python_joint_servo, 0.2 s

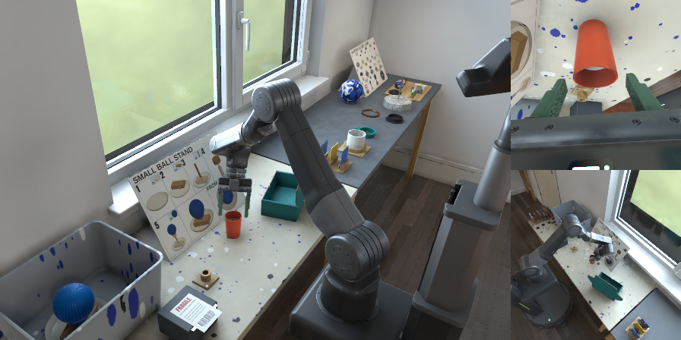R joints 18 55 70 24 82 34, 528 -123 97, -27 50 -82, -88 -48 0, 78. Torso joints 426. Base. Camera -146 806 976, 46 -72 -52, -84 -55 2
arm.servo_j([0.316, 0.965, 1.225, 0.411, 1.429, 0.597])
arm.gripper.move(0.078)
torso.move(0.426)
base.move(0.000, 0.000, 0.000)

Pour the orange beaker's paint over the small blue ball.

arm.servo_j([0.315, 1.023, 1.227, 0.415, 1.374, 0.572])
